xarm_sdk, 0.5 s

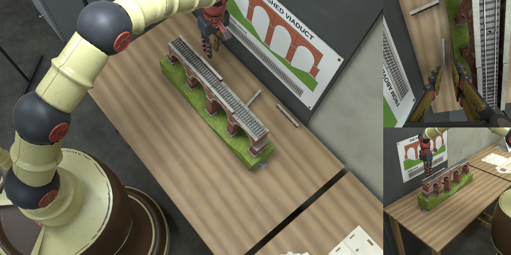R 726 126 200, -1 0 -100, -99 14 1, 22. Base. Camera 223 -429 1298, 22 31 -93, 78 -63 -3
arm.set_servo_cartesian([726.1, 125.5, 199.6, 179.5, 0.0, -97.8])
arm.set_gripper_position(141)
base.move(0.0, 0.0, 0.0)

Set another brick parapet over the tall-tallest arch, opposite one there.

arm.set_servo_cartesian([737.6, 115.2, 88.9, 180.3, -0.2, -99.0])
base.move(0.0, 0.2, 0.0)
